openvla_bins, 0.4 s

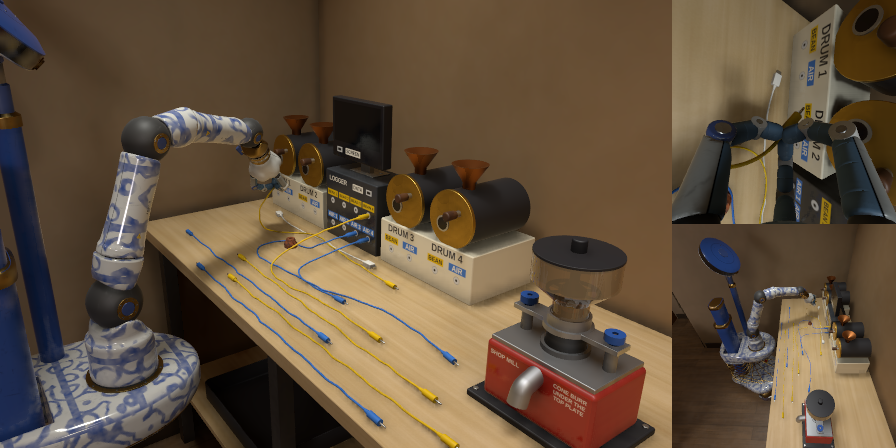R -174 -108 1690, 18 48 86, 92 -39 3, 1, tips 0 -10 133, 5 3 130, -8 7 133. Base. Camera 599, -1 -94 -34

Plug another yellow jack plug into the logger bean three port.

171 151 51 136 188 150 0 128 128 128 128 128 128 128 128 128 128 128 128
